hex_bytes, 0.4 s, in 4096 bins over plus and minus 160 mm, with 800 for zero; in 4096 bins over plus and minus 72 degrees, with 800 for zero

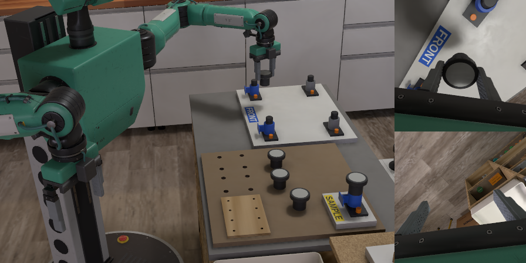R -261 612 830, 0 100 0, 46 0 89, 110. L 215 786 1849, 0 100 -1, 86 1 51, 54. Base. Camera 942, -3 48 88, 100 5 0

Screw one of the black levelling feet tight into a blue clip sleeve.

8008047FF800800800000BA39838377FA8066B39A7800800800
